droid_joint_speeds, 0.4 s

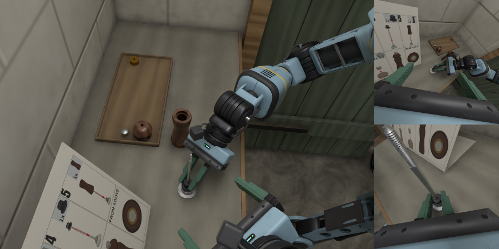R joints 40 35 -44 114 -139 55 -4, 457 -80 48, 42 58 -70, 81 -59 0, 21. L joints 47 27 -22 141 -127 86 24, 413 81 280, 47 -68 -56, -68 -68 25, 110. Torso joints 450. Base. Camera 462 279 766, 2 -60 -80, -99 -9 5

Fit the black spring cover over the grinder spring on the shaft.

[-0.02, -0.01, -0.01, -0.04, -0.01, -0.05, -0.03, 0.88, 0.00, 0.00, 0.00, 0.00, 0.00, 0.00, 0.00, 0.00, 0.000, 0.000, 0.000, 0.000]
